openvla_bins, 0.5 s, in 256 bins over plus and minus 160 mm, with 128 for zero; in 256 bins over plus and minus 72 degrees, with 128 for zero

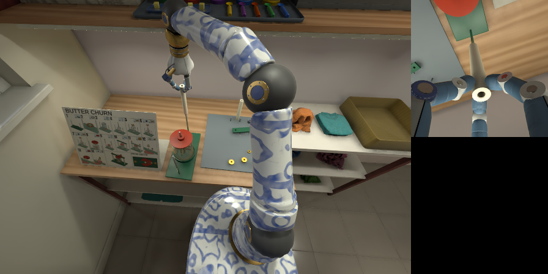R -94 -202 631, -6 48 88, -57 -73 36, 14, tips 0 -14 145, 14 8 145, -13 7 145. Base. Camera 737, 0 -58 -81

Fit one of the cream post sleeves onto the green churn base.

127 132 135 128 128 128 0 128 128 128 128 128 128 128 128 128 128 128 128
